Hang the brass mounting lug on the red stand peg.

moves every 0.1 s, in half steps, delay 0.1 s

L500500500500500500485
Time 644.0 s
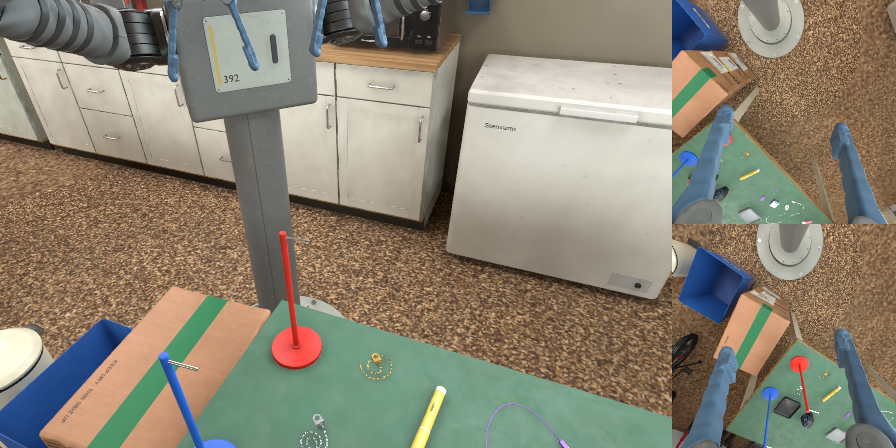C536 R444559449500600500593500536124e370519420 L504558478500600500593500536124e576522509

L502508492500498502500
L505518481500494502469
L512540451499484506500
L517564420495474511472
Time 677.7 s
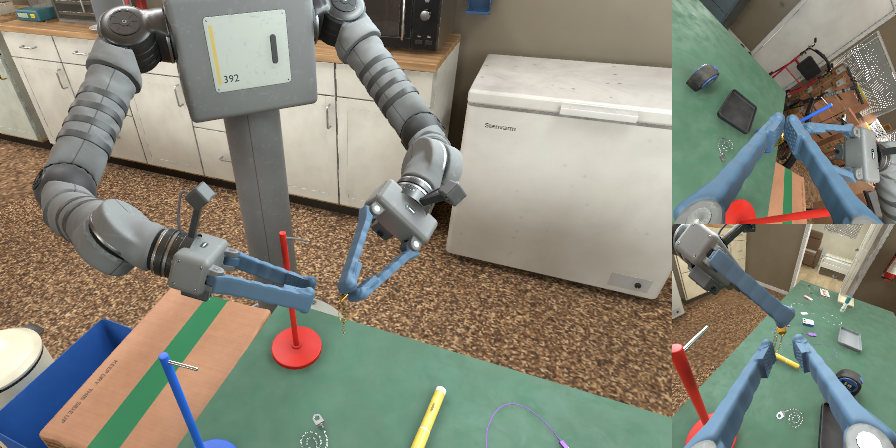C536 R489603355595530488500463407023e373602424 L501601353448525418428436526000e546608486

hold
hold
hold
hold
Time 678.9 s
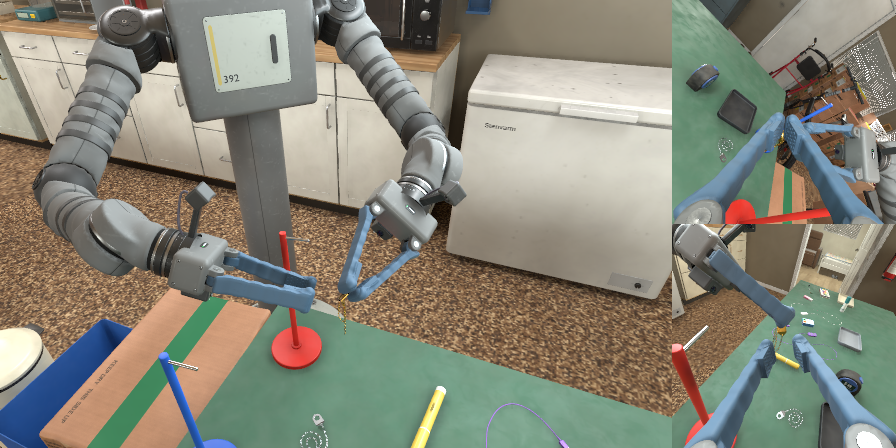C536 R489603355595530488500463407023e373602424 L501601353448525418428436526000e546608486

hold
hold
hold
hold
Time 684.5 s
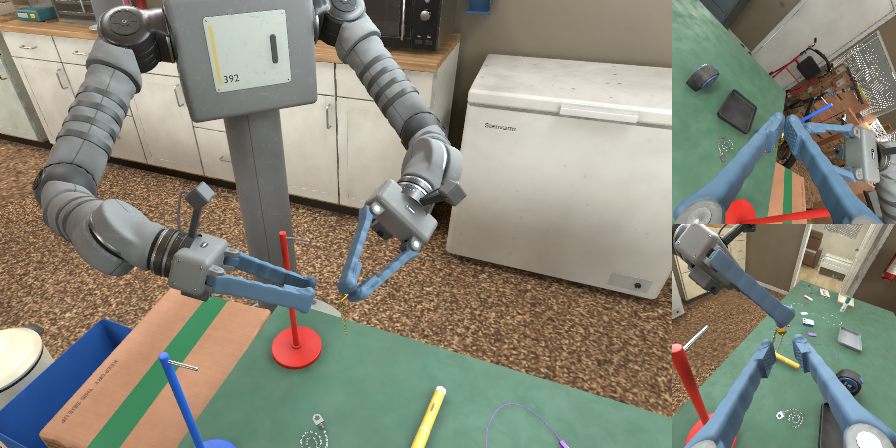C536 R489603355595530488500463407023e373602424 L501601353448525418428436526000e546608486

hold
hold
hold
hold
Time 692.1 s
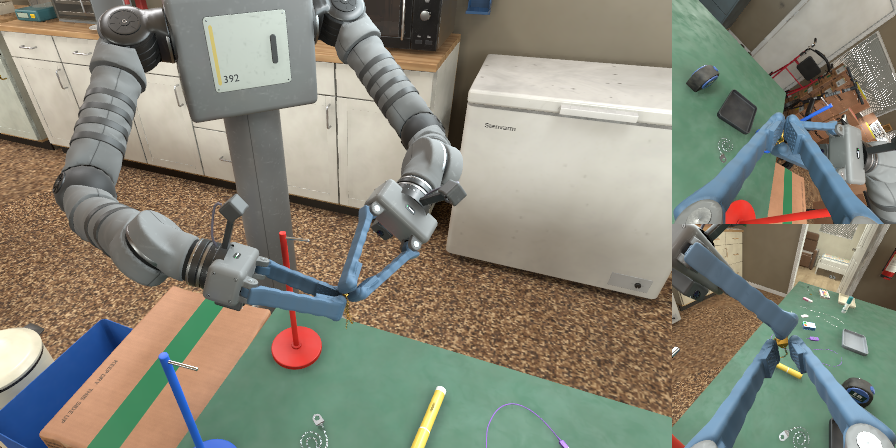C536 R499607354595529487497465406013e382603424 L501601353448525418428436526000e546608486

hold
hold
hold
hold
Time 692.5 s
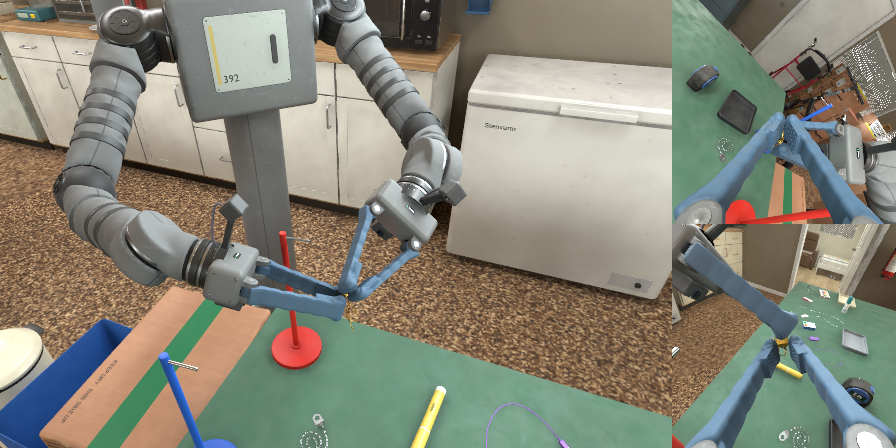C536 R499607354595529487497465406013e382603424 L501601353448525418428436526000e546608486

hold
hold
hold
hold
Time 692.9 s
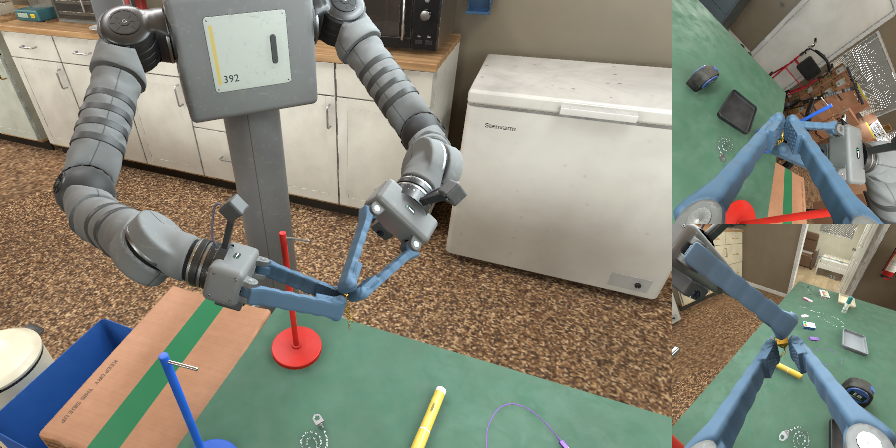C536 R499607354595529487497465406013e382603424 L501601353448525418428436526000e546608486

hold
hold
hold
hold
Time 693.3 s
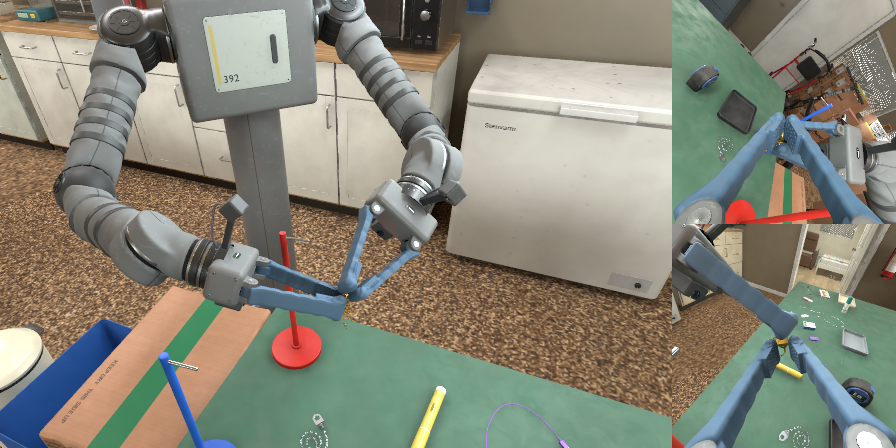C536 R499607354595529487497465406013e382603424 L501601353448525418428436526000e546608486

hold
hold
hold
hold
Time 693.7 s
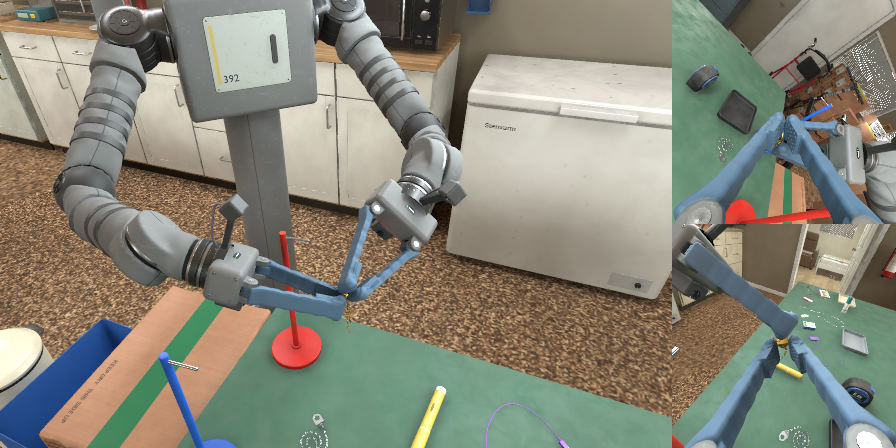C536 R499607354595529487497465406013e382603424 L501601353448525418428436526000e546608486

hold
hold
hold
hold
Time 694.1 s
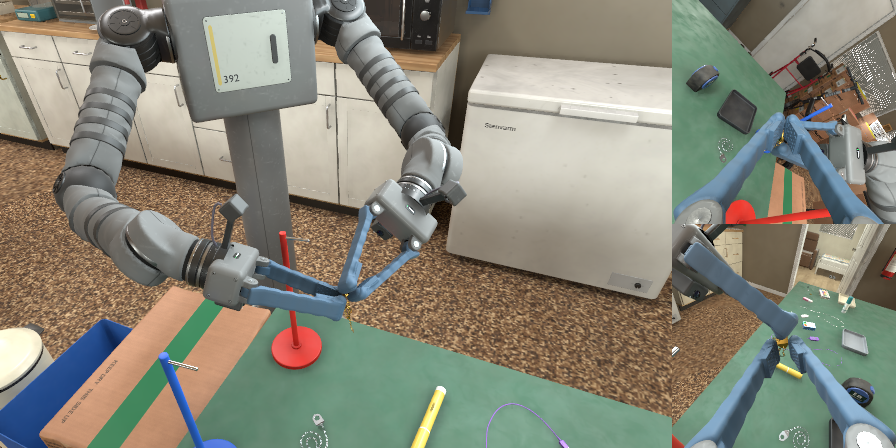C536 R499607354595529487497465406013e382603424 L501601353448525418428436526000e546608486

hold
hold
hold
hold
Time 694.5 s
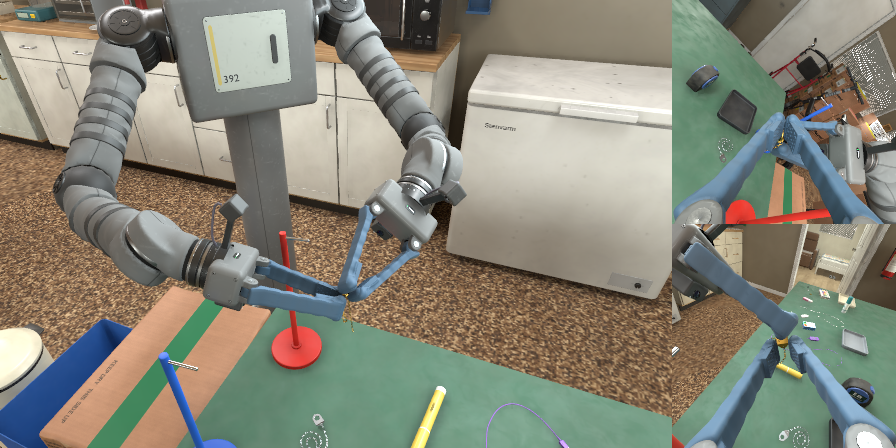C536 R499607354595529486497465406013e382603424 L501601353448525418428436526000e546608486

hold
hold
hold
hold
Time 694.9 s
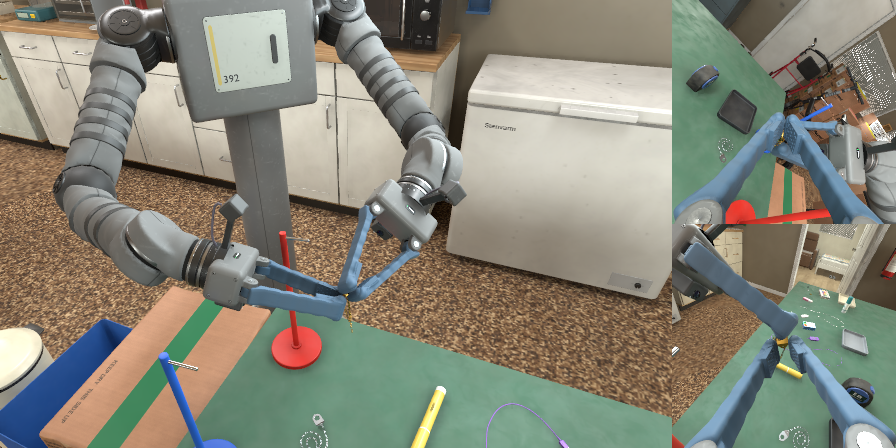C536 R499607354595529486497465406013e382603424 L501601353448525418428436526000e546608486

hold
hold
hold
hold
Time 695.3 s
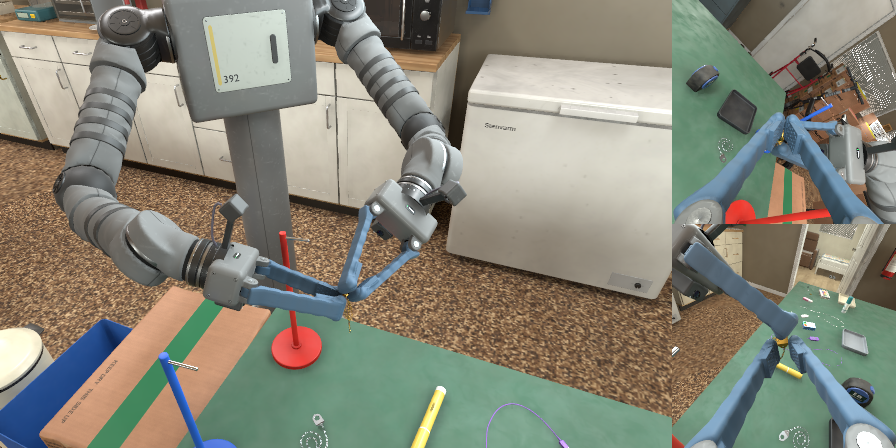C536 R499607354595529486497465406013e382603424 L501601353448525418428436526000e546608486

hold
hold
hold
hold
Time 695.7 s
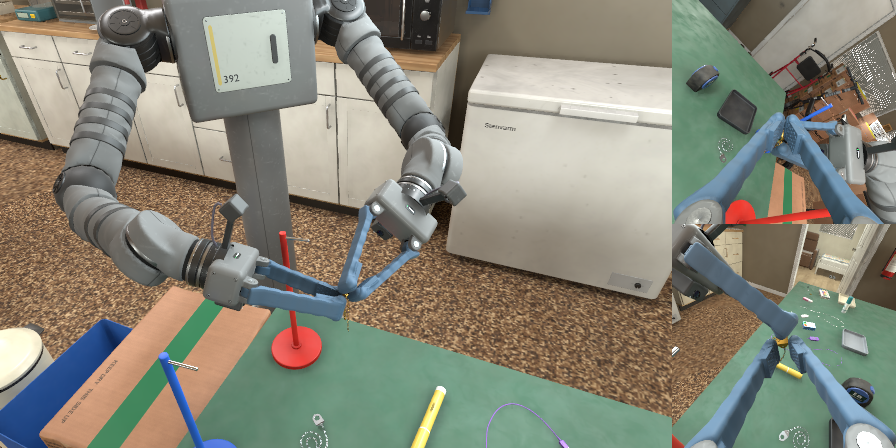C536 R499607354595529486497465406013e382603424 L501601353448525418428436526000e546608486

hold
hold
hold
hold
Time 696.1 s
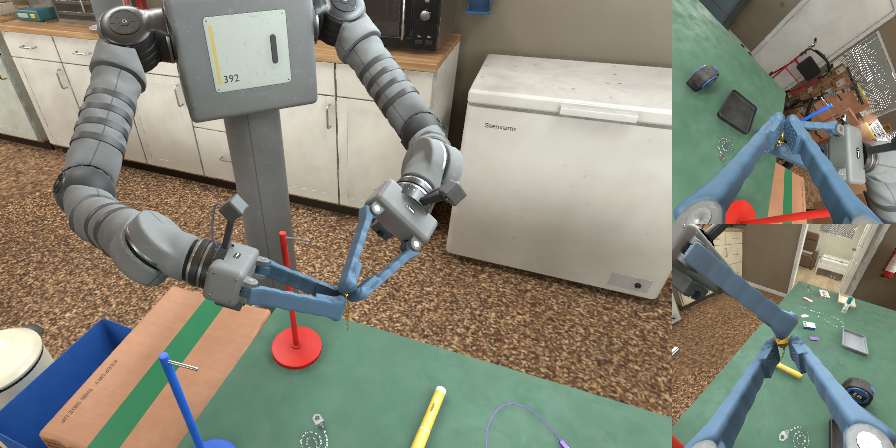C536 R499607354595529486497465406013e382603424 L501601353448525418428436526000e546608486

hold
hold
hold
hold
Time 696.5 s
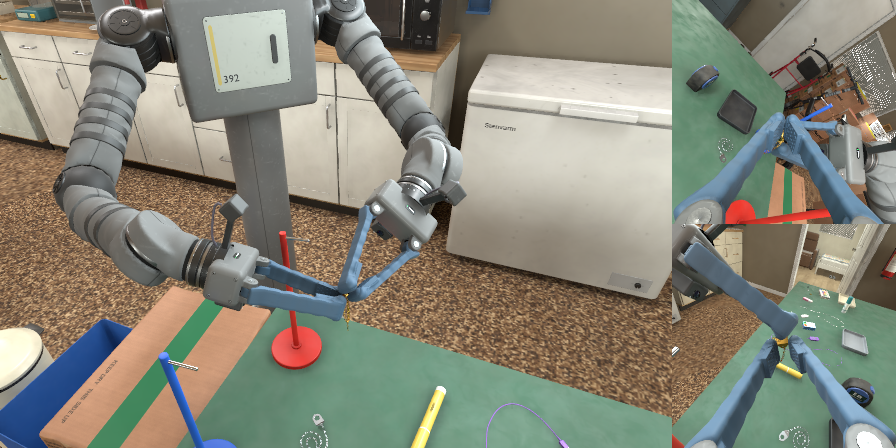C536 R499607354595529486497465406013e382603424 L501601353448525418428436526000e546608486

hold
hold
hold
hold
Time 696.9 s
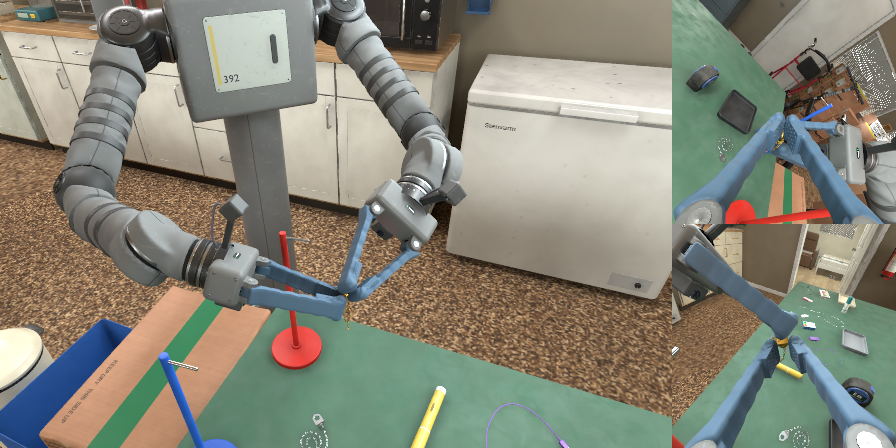C536 R499607354595529486497465406013e382603424 L501601353448525418428436526000e546608486

hold
hold
hold
hold
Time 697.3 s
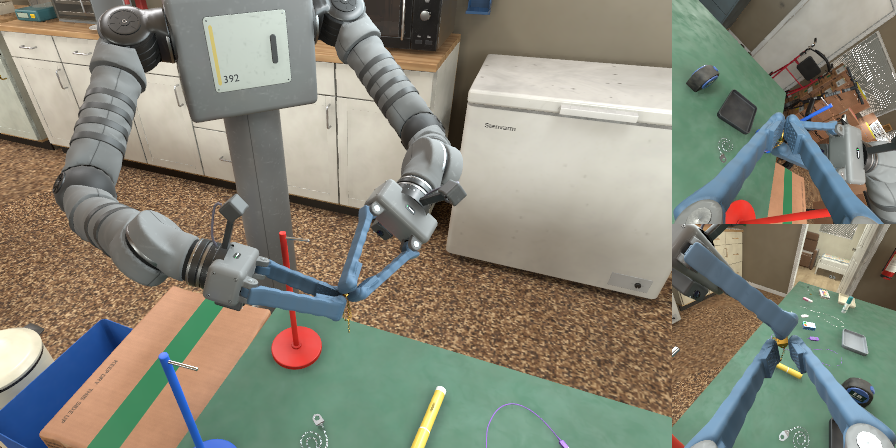C536 R499607354595529486497465406013e382603424 L501601353448525418428436526000e546608486

hold
hold
hold
hold
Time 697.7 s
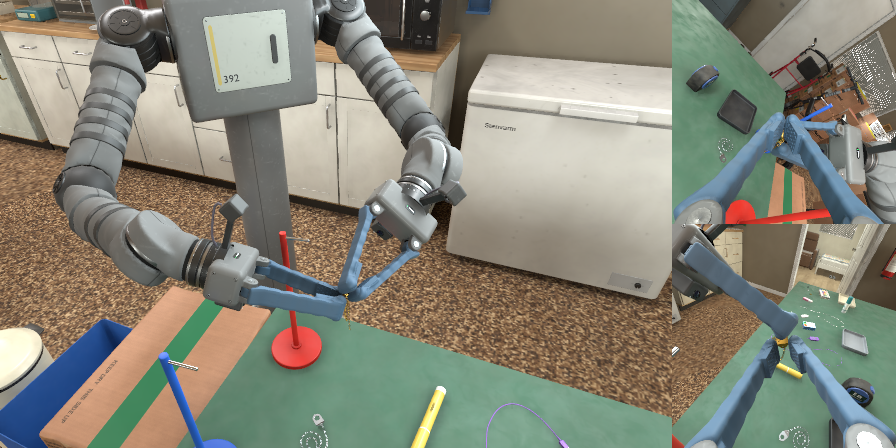C536 R499607354595529486497465406013e382603424 L501601353448525418428436526000e546608486

hold
hold
hold
hold
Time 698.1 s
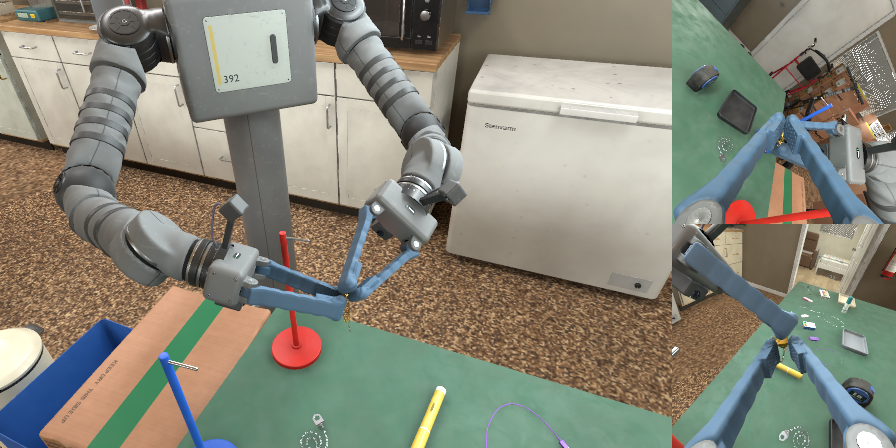C536 R499607354595529486497465406013e382603424 L501601353448525418428436526000e546608486

hold
hold
hold
hold
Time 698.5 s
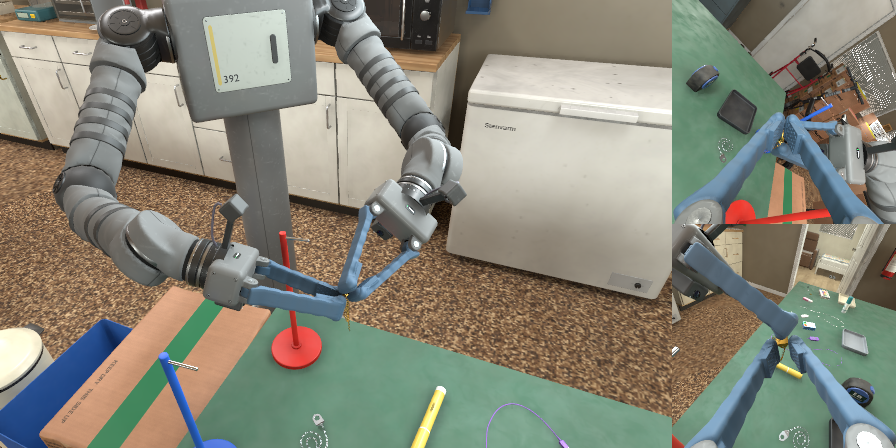C536 R499607354595529486497465406013e382603424 L501601353448525418428436526000e546608486

hold
hold
hold
hold
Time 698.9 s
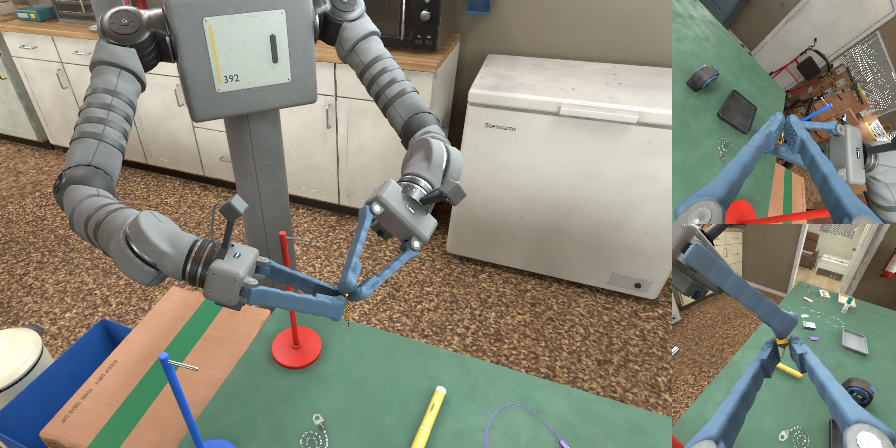C536 R499607354595529486497465406013e382603424 L501601353448525418428436526000e546608486

hold
hold
hold
hold
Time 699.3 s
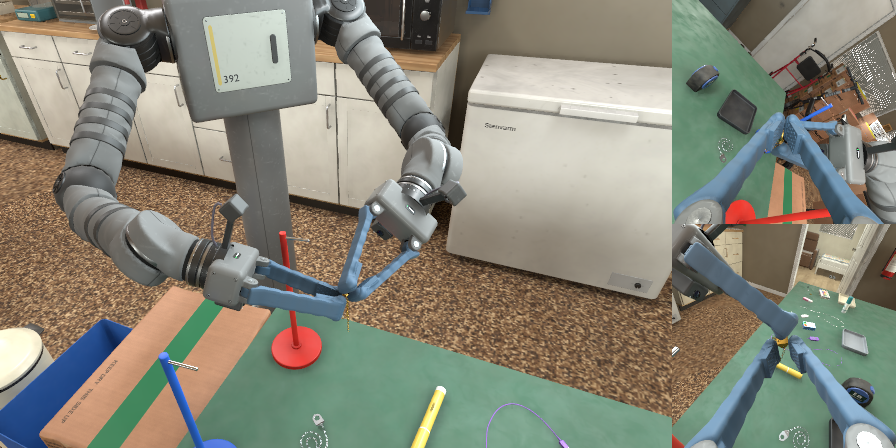C536 R499607354595529486497465406013e382603424 L501601353448525418428436526000e546608486

hold
hold
hold
hold
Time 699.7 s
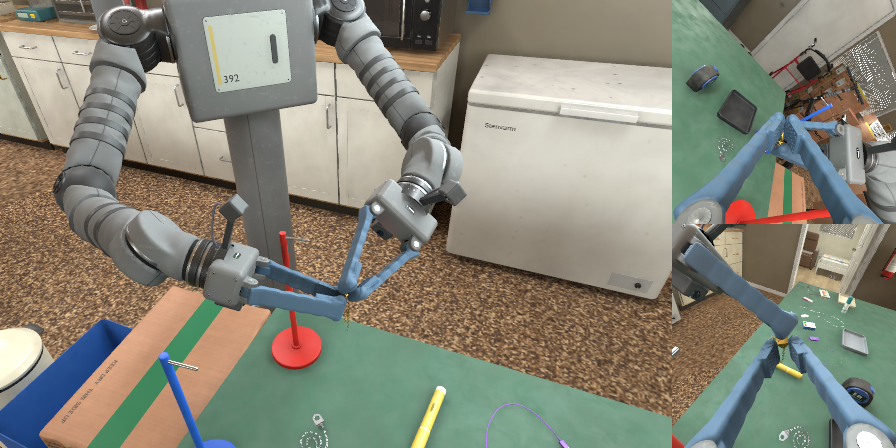C536 R499607354595529486497465406013e382603424 L501601353448525418428436526000e546608486

hold
hold
hold
hold
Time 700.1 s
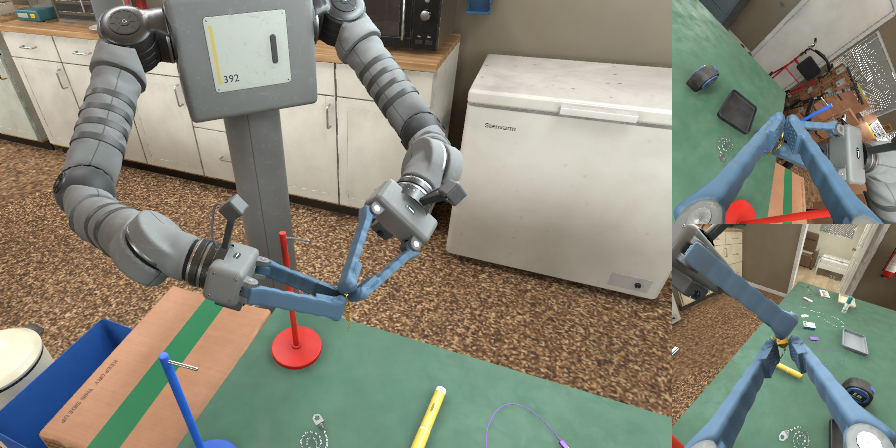C536 R499607354595529486497465406013e382603424 L501601353448525418428436526000e546608486

hold
hold
hold
hold
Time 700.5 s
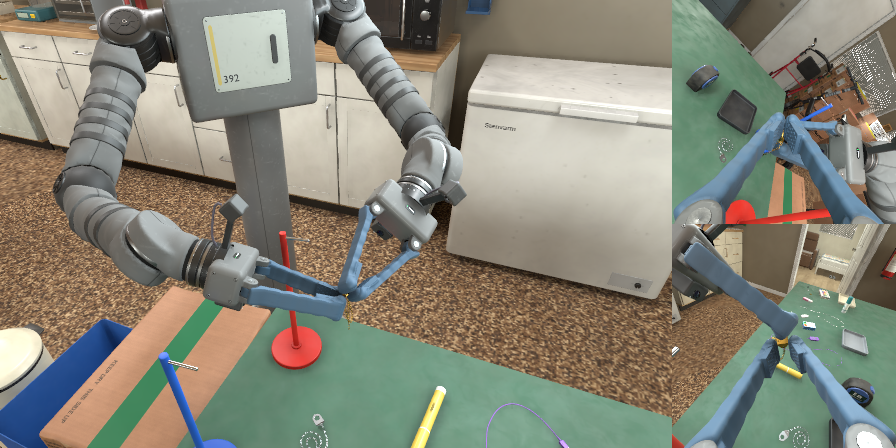C536 R499607354595529486497465406013e382603424 L501601353448525418428436526000e546608486

hold
hold
hold
hold
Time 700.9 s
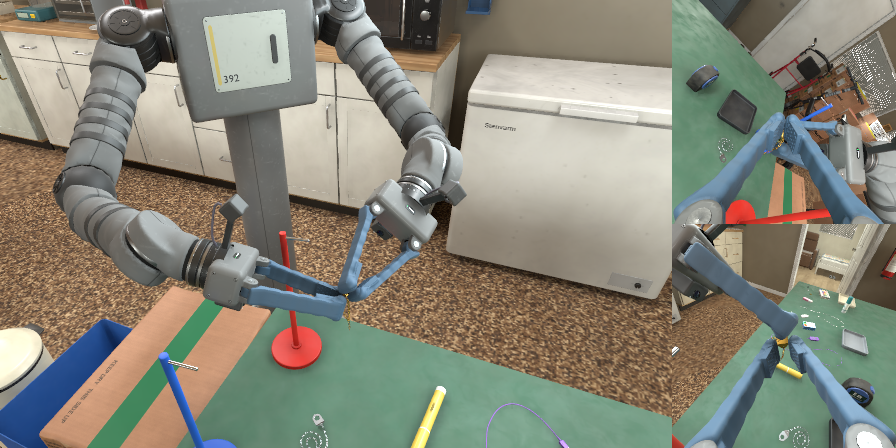C536 R499607354595529486497465406013e382603424 L501601353448525418428436526000e546608486

hold
hold
hold
hold
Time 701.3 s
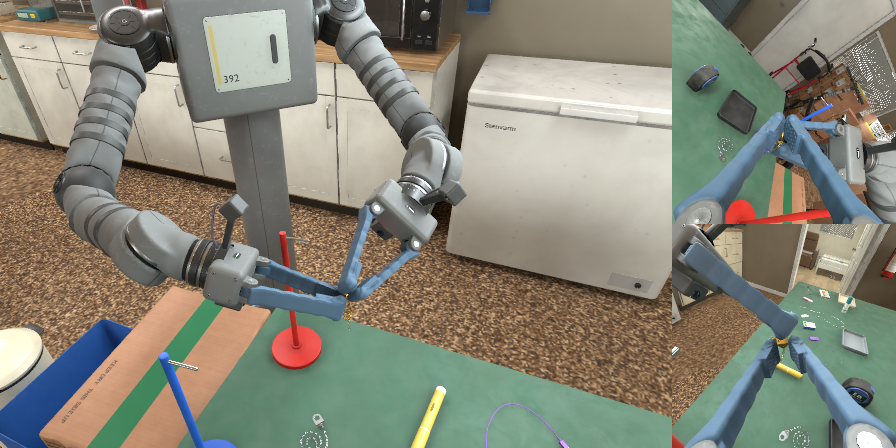C536 R499607354595529486497465406013e382603424 L501601353448525418428436526000e546608486

hold
hold
hold
hold
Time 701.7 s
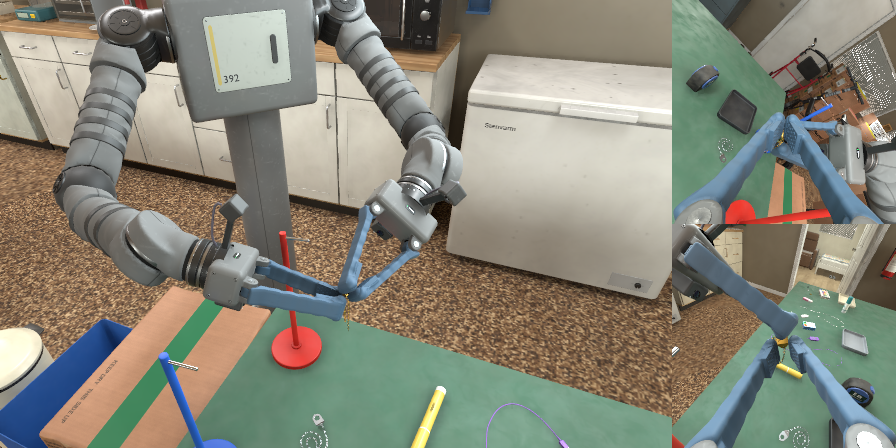C536 R499607354595529486497465406013e382603424 L501601353448525418428436526000e546608486

hold
hold
hold
hold
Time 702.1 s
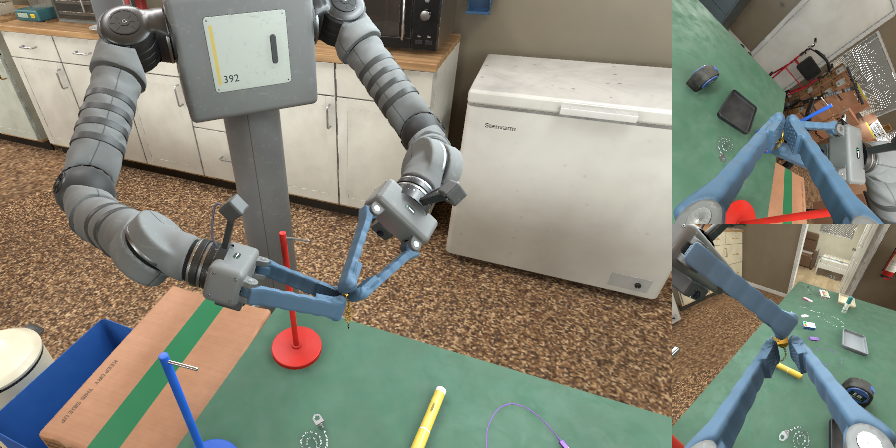C536 R499607354595529486497465406013e382603424 L501601353448525418428436526000e546608486

hold
hold
hold
hold
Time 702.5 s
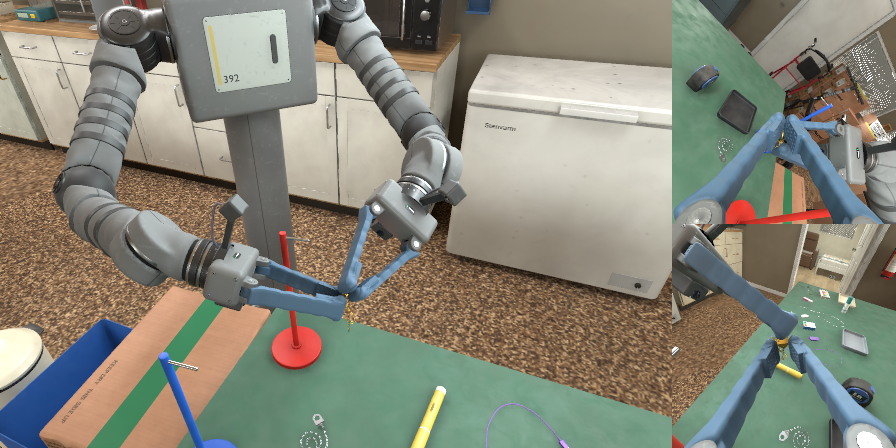C536 R499607354595529486497465406013e382603424 L501601353448525418428436526000e546608486

hold
hold
hold
hold
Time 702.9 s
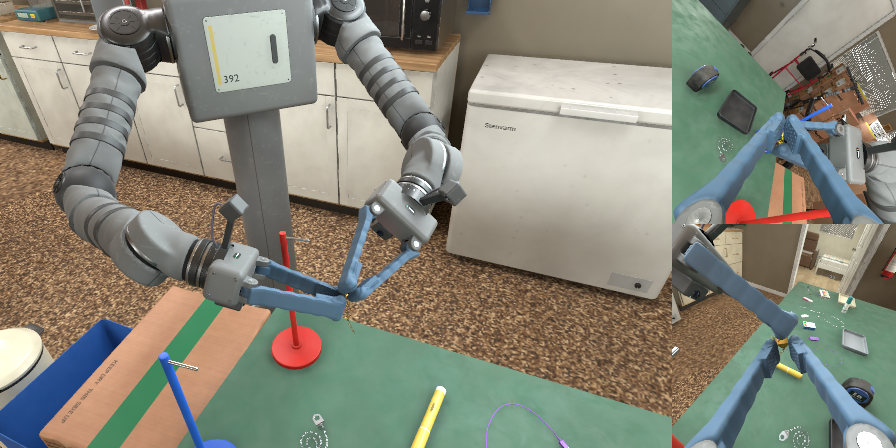C536 R499607354595529486497465406013e382603424 L501601353448525418428436526000e546608486

hold
hold
hold
hold
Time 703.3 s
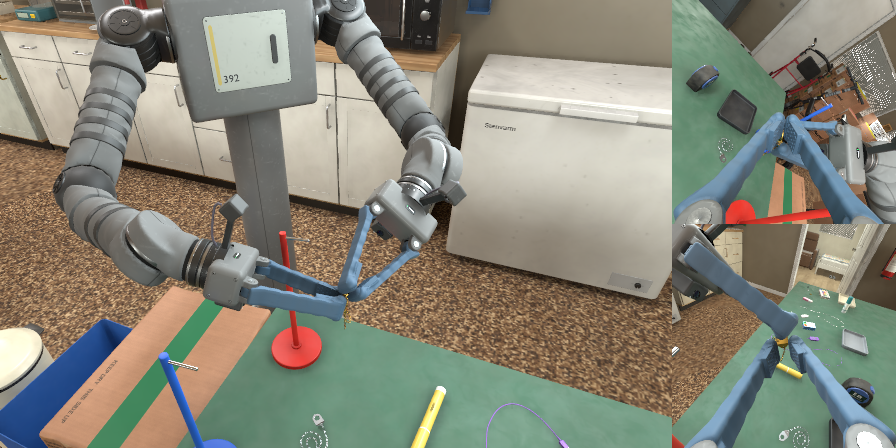C536 R499607354595529486497465406013e382603424 L501601353448525418428436526000e546608486

hold
hold
hold
hold
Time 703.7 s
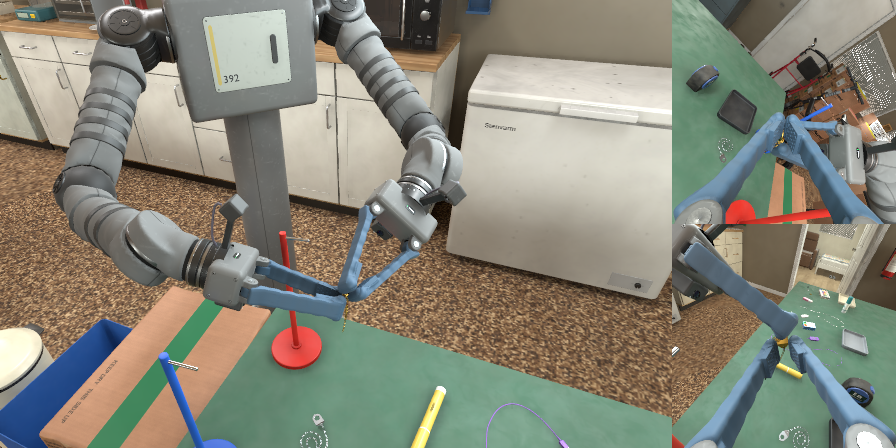C536 R499607354595529486497465406013e382603424 L501601353448525418428436526000e546608486

hold
hold
hold
hold
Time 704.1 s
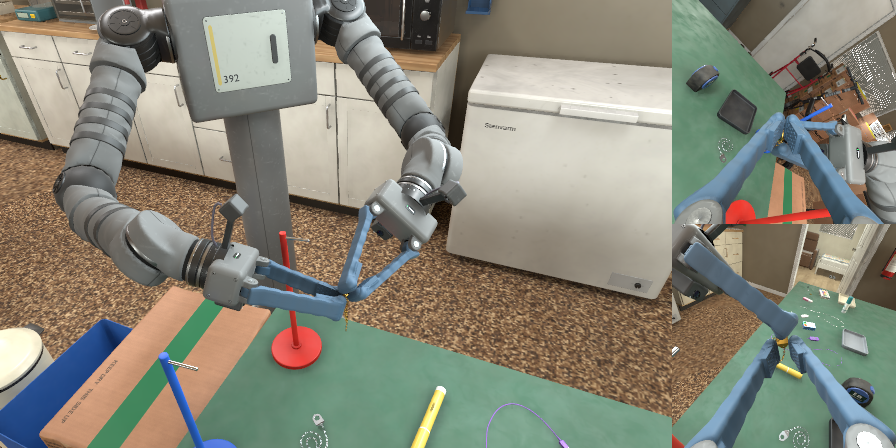C536 R499607354595529486497465406013e382603424 L501601353448525418428436526000e546608486

hold
hold
hold
hold
